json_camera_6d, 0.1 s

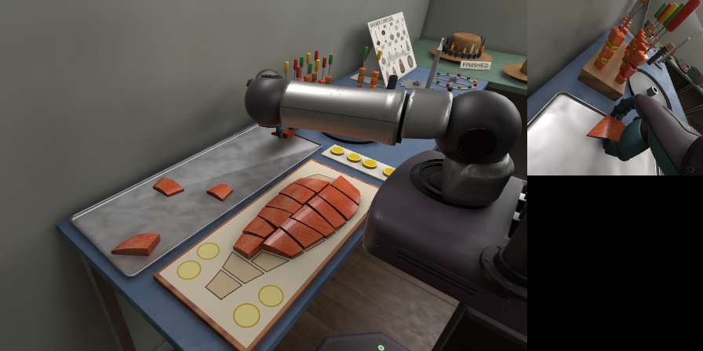R 78 -151 1180, -2 82 58, 72 -39 58, 44, tips 15 19 124, 24 77 126, 7 78 125, -10 40 64, -21 39 58. Base. Camera 571, 2 -82 -57
{"arm": {"position": [0.078, -0.151, 1.180], "rotation": [-0.697, -0.427, 0.576, 0.717, -0.387, 0.580], "gripper": 0.044, "thumb": [0.015, 0.019, 0.124], "index": [0.024, 0.077, 0.126], "middle": [0.007, 0.078, 0.125], "ring": [-0.010, 0.040, 0.064], "little": [-0.021, 0.039, 0.058]}, "base": [0.000, 0.000, 0.000]}

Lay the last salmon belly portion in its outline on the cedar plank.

{"arm": {"position": [0.078, -0.151, 1.180], "rotation": [-0.697, -0.427, 0.576, 0.717, -0.387, 0.580], "gripper": 0.026, "thumb": [0.015, 0.022, 0.124], "index": [0.024, 0.073, 0.125], "middle": [0.006, 0.074, 0.125], "ring": [-0.010, 0.040, 0.063], "little": [-0.021, 0.040, 0.056]}, "base": [0.000, 0.000, 0.000]}
